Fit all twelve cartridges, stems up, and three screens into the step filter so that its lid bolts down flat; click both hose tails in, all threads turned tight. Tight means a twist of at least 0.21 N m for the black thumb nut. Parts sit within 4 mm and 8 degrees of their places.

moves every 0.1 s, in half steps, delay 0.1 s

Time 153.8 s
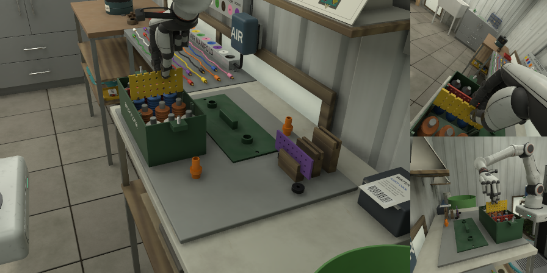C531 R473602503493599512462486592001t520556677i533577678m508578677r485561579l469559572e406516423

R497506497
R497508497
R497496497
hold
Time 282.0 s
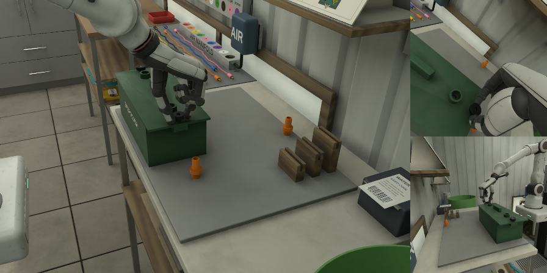C531 R486612461500600500588500547010t519544677i523589679m509563599r486558589l469558580e370508406

Rt501496499i499505500
Rt498497499i503504499
Rt491500500i510501500
Rt484505500i515496500
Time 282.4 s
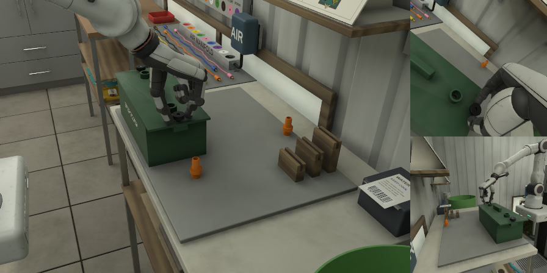C531 R485612461500600500588500547017t520540676i523593678m510563599r486558589l469558580e370508406

Rt483509500i515491500
Rt490510500i509491500
Rt500510500i501491499
Rt507511499i495489498
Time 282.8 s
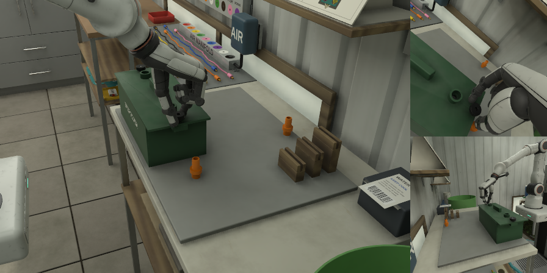C531 R485612462500600500588500547005t501548677i541586678m509563599r486558589l469558580e370508406

Rt509511498i494489497
Rt509506500i495492498
Rt510505499i495493497
Rt511505499i494493497
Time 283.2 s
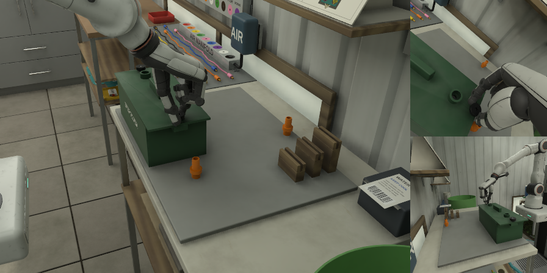C531 R485612462500600500588500547000t504553677i538582679m509563599r486558589l469558580e370508406

Rt512505498i493493497
Rt513506498i493493497
Rt513507497i492492496
Rt513508497i493491496
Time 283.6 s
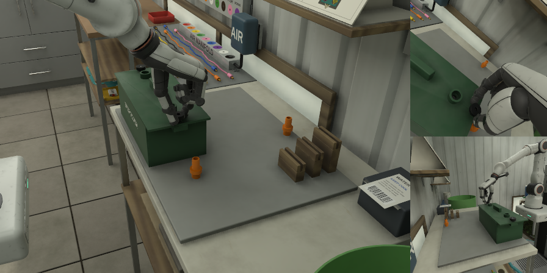C531 R486612462500600500588500547006t510548677i532587679m509563599r486558589l469558580e370508406

Rt512510497i494490497
hold
Rt503498500i497502500
Rt501495500i499505500
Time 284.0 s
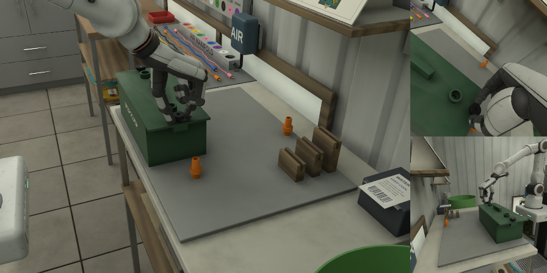C531 R486613461500600500588500547010t520545677i522589679m509563599r486558589l469558580e370508406

Rt500495500i501505500
Rt494498500i507502500
Rt486503500i513497500
Rt482508500i516492500
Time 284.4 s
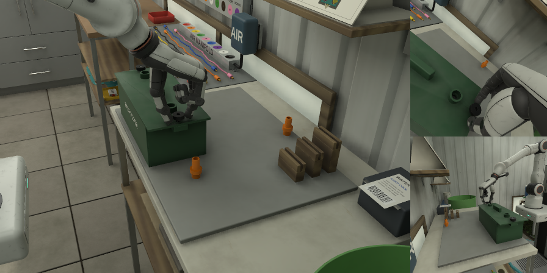C531 R485612462500600500588500547017t519540677i524594679m509563599r486558589l469558580e370508406

Rt487510500i512491500
Rt496510499i504491499
Rt504511499i497490498
Rt509511499i494489497
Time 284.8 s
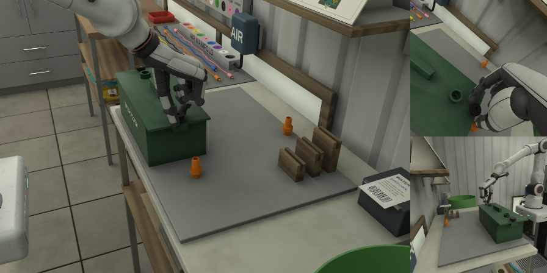C531 R485612462500600500588500547002t501550677i541584678m509563599r486558589l469558580e370508406

Rt509506500i495492498
Rt509504500i495493498
Rt510504499i495493497
Rt511504498i494493497
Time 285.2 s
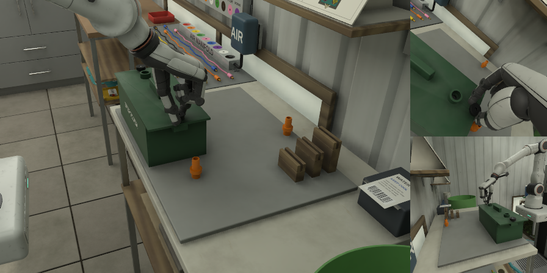C531 R485612462500600500588500547000t506553677i538583679m509563599r486558589l469558580e370508406

Rt511505498i493493497
Rt512506498i492493497
Rt512507497i492492496
Rt512509497i494491497
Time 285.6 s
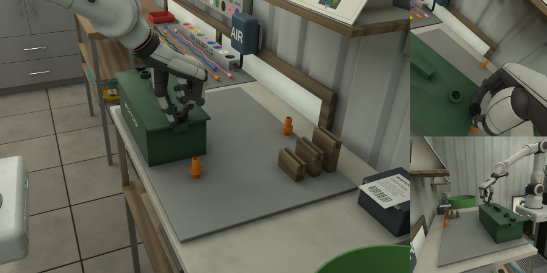C531 R486612462500600500588500547006t512547677i530587679m509563599r486558589l469558580e370508406

Rt510510497i496490497
Rt505499500i497501500
Rt502496500i498504500
Rt501495500i499505500
